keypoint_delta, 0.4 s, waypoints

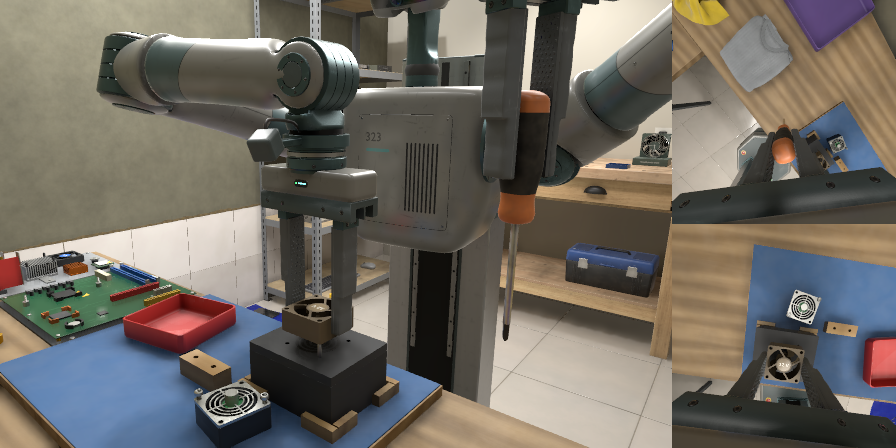R -20 224 517, 0 100 0, -77 0 64, 59. L 143 37 381, 0 100 0, -92 0 -39, 29. Base. Camera 340, 0 23 97, 100 0 0

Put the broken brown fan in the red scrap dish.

R467467526497499503504499497 L500500500526499512474499489
